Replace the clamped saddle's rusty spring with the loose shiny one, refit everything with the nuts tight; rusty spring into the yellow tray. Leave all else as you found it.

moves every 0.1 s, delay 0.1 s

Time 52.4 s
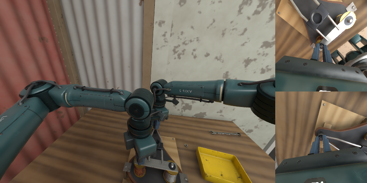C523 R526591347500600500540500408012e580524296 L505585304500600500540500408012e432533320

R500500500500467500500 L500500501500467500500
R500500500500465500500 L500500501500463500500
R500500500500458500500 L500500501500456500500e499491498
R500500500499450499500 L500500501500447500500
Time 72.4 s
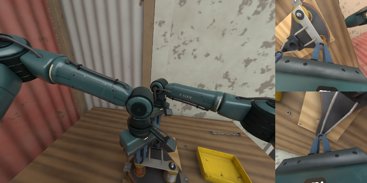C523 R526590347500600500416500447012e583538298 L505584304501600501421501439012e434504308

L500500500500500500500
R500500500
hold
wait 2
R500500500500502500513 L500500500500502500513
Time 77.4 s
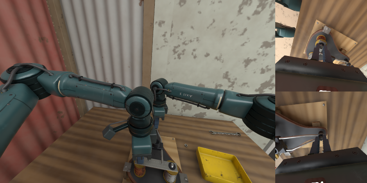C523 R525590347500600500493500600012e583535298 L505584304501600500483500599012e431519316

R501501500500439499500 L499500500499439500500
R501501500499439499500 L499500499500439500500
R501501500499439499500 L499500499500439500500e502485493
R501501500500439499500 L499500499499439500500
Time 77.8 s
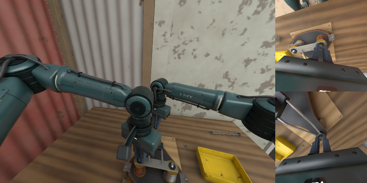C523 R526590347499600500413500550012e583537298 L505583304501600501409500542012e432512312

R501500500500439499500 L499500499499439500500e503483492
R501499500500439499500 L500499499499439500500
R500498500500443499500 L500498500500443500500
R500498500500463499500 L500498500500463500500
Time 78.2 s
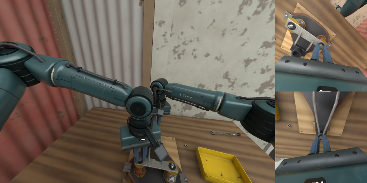C523 R526590347500600500406500466012e583538298 L505583304500600500409500458012e434506309

L500498500500485499500
hold
R500500500500500500500 L500500500500500500500
R500499500 L500499500
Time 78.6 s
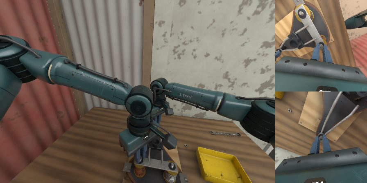C523 R526589347500600500416500446012e583538298 L505583304501600500421501438012e434505309

R503492499500501500500 L498492500
R510485499500504500500 L493485502e490494493
R530484498500511500500 L477485510e473498490
R548489496500516501500 L461490519e456506488
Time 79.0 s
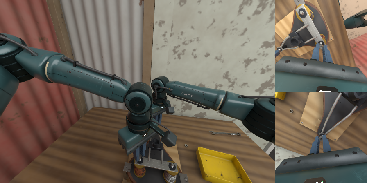C523 R529585347500600500414501449012e587536296 L503579304500600500421501438012e428503306

R560495496500519501500 L450503524e449515488
R564499495499520500500 L449516524
R567504495499521500500 L457535520
R566510495499521500500 L470549515
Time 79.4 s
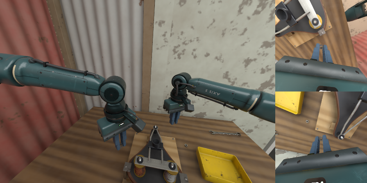C523 R554584345500600500403500475012e605536287 L483582314501600500421501438012e409512302

R564520495500522500500e533507475 L481560510
R557531495500521499500 L489561507e500525512
R545545496500521499500 L494554503e503524513
R534555498500521500500 L498543501e502528512
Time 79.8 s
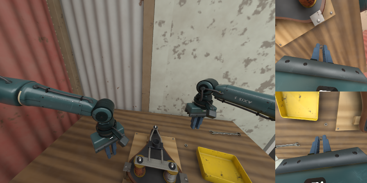C523 R579593343500600500400500506012e617541277 L476606317500600500421500438012e408523307

R520553499500518500500 L500529501e500523508
R510545499500514500500 L500517501
R502531500501508499500 L500507501
R500518500501504499500
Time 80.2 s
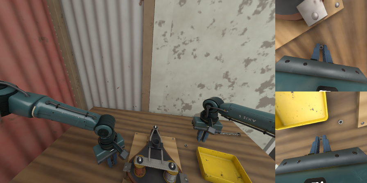C523 R586612343500600499404500528012e619548275 L475616318500600500421500438012e408529309

R499507500500501500500
R500504500
hold
hold
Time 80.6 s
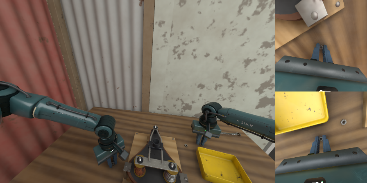C523 R586616343500600500405500532012e618550276 L476617318500600500421500438012e408529309

R500501501500500500500
hold
hold
hold
R500500500
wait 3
R500500501500500500518 L500501500500500500518
hold
hold
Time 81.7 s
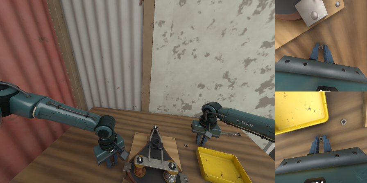C523 R586616343500600500405500532019e619550276 L475617318500600500421500438022e408529309

hold
R500498500 L500497500
R500490499 L500486500
R499478499500499500528 L500472500500501500540
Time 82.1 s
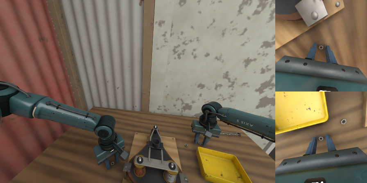C523 R586615343500600500405500531030e619549275 L475615318500600500421500438030e407529309

R499462498500498500500 L501458499500506500540
R498451497500497500500 L503448499500512500540
R497444492500497500500 L508441499500518500500e499474489
R495443486499497500500 L515440499500521500500e508472493
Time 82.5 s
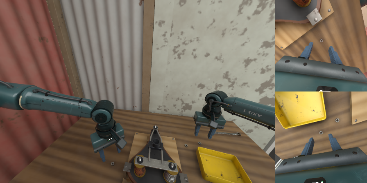C523 R585599342500600501404500528054e619544275 L476598318501600501415501448058e405523305

R492448475499497500500 L528445499500523500500
R487457465500496501500 L541454499500523501500
R484472455500496501500 L553470499500523501500
R482486448499496500500 L561485499500523500500e558488519
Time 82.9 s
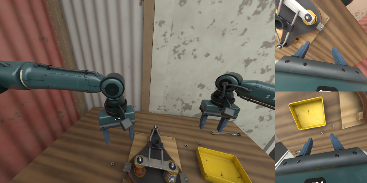C523 R581578328500600501403500523058e624535267 L492575317500600501402500482076e419511307

R480495445499497500500 L565496499500523500500e562494518
R481500447499497500500 L561502499500521500500e560500514
R484501458499497501500 L548507499500517500500
R489501471e506499488 L532509500500512499500
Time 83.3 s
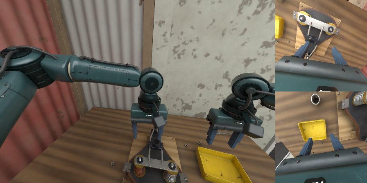C523 R574576308501600500402501519058e628535260 L515574317500600500400500510076e438509312

R494501486e502496494 L515507501500506499500
R497501495e501499498 L505503501
hold
hold
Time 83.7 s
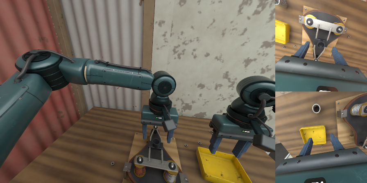C523 R572576303500600500402500518058e630534256 L521577317500600500402500518076e446511314

hold
L499507500
L500515500
L500519500
L500519500
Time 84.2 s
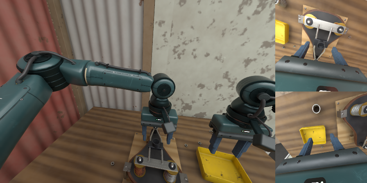C523 R572576303500600500402500518058e630534257 L521580317500600500402500517076e447514315

L500517500
L500514499
L500508500
L500503500501500500460
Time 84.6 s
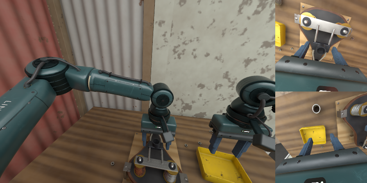C523 R572576303500600500402500518058e630534257 L521587317500600500402500517076e447516316

L500500500501500500460
L500500500500500500460
L500500500500500500460
L500500500500500500460
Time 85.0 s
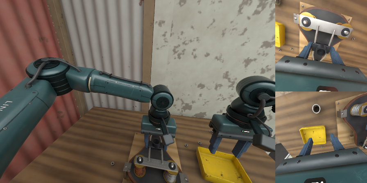C523 R572576303500600500402500518058e630534257 L521587317500600501402500517056e447516316

L500500500500500500490
L500500500500500500490
L500500500500500500490
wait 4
L500494500
L500489500
L500484500
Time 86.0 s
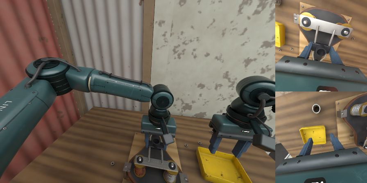C523 R572576303500600500402500518058e630534256 L521585317500600501402500517056e447515316

L499484500e498491496
L494482501e493490495
R498500500 L486481502e485491495
R487500500 L471484505e470495495
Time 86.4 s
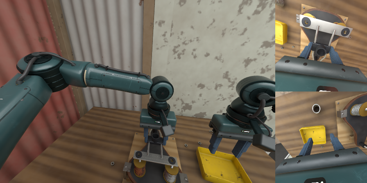C523 R572577303500600500402500518058e630534257 L518578317500600501402500517056e443512314

R472500500 L458488508e458498493
R454501500 L450493509e452502491
R441501500 L449495509e451505488
R435501499501499500500 L449497509e453507486
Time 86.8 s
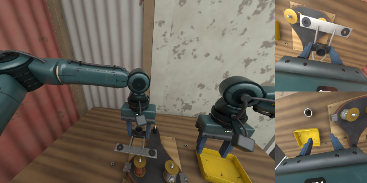C523 R555577303500600499402500518058e622531269 L499575321501600501402501517056e425513311

R434501499 L450498509e454509484
R434501499 L449499509e456510481
R433502499 L449500509
R435503499 L450499509
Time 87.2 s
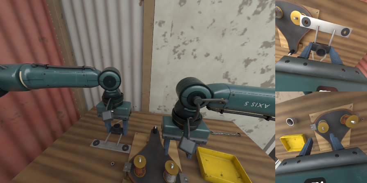C523 R531577302501600500401501517058e607527283 L481575324501600501402501517056e410516305

R438504500e444493526 L451499509
R450505500 L458499507
R465506499 L468500505
R483504500 L484499503
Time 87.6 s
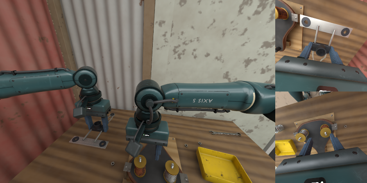C523 R508579302501600500401501517058e585524294 L462575327501600501402501517056e395522296

R495502500 L495499501
hold
hold
R501509501
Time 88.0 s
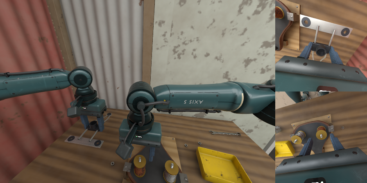C523 R505580302500600500401500517058e580525296 L459575328500600500402500517056e392524294

R501517502
R500521502
R500518500
R500512499
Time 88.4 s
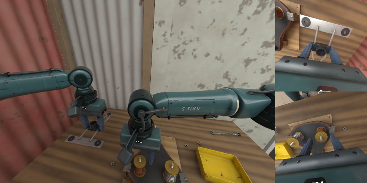C523 R505587302500600500401500517058e580529297 L459575328500600501402500517056e392524294

R500504500500500500460
R500500500500500500460
R500499500500500500460
R500500500500500500460
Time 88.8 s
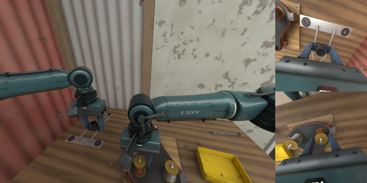C523 R505588302500600500401500517043e580529297 L459575328500600501401500517056e392524294

R500500500500500500490
R501500500500500500490
R501500500500500500490
hold
L500499500
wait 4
R500492500
R500484500
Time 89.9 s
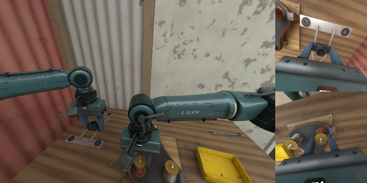C523 R505588302500600500401500517041e581529297 L459575328500600501401500517056e392524294

R501479500
R503479501
R512479510
R523482519
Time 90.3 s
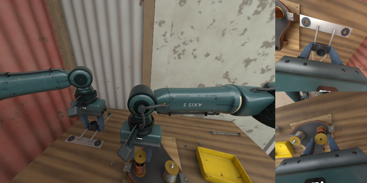C523 R506580303500600500401500517041e582525295 L459575328500600501401500517056e392524294

R532499525
R534518526
R526537521e519519497
R515546512
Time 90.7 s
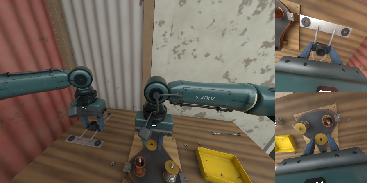C523 R517580312500600500401500517041e590528293 L459575328500600501401500517056e392524294

R505541504
R502531501
R500520501
R500514500
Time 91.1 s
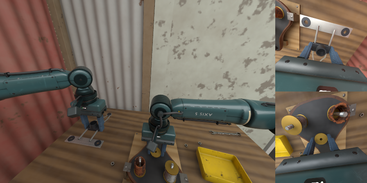C523 R521598315500600500401500517041e593537294 L459575328500600501401500517056e392524294

R500507500
hold
hold
R500500500500500500515
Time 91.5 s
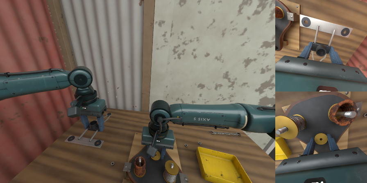C523 R521600315500600500401500517041e593538294 L459575328500600501401500517056e392524294

hold
hold
hold
R500494500
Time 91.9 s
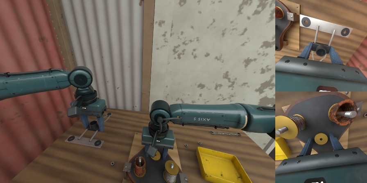C523 R521600315500600500401500517056e593538294 L459575328500600500401500517056e392524294

R500483499
R499469499
R496457497
R488455490
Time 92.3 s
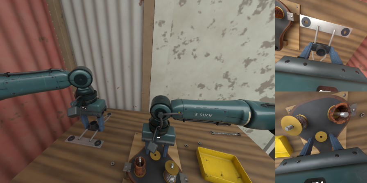C523 R521594315500600500401500517056e593535293 L459575328500600500401500517056e392524294

R475461480
R467481473e474481505
R465506472e472493508
R474525479
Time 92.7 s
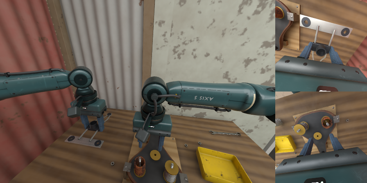C523 R510579307500600500401500517056e583525295 L459575328500600500401500517056e392524294

R487531489
R497529497
R500525500
R501518501
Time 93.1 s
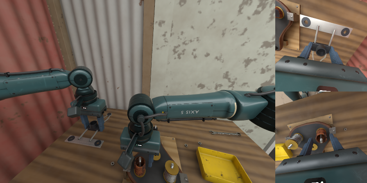C523 R505590302500600500401500517056e580530297 L459575328500600501401500517056e392524294

R500508500
R501502500500500500460
R500500500500500500460
R500500500500500500460
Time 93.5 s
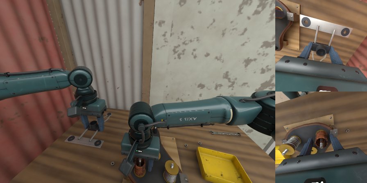C523 R505594302500600500401500517050e580532298 L459575328500600501401500517056e392524294

R500500500500500500460
R500500500500500500461
hold
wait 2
R500489500
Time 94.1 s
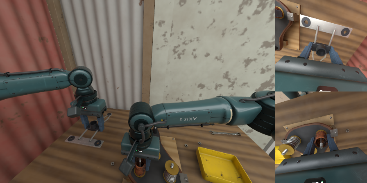C523 R505594302500600500401500517039e580532298 L459575328500600501401500517056e392524294

R500478500
R500469500
R500466499
R502464500
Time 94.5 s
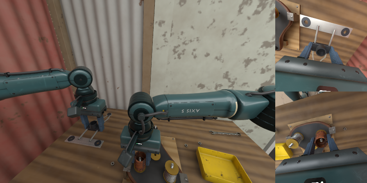C523 R505585302500600500401500517039e581529297 L459575328500600500401500517056e392524294

R508467501
R527475503
R546484505
R559490506e552501477
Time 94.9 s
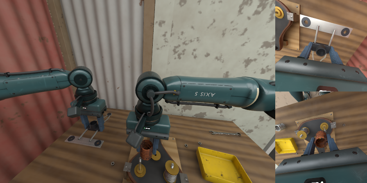C523 R516573304500600500401500517039e590523292 L459575328500600500401500517056e392524294

R563494506e553504472
R564497506e551509469
R564499506e546512467
R564500507e543512464
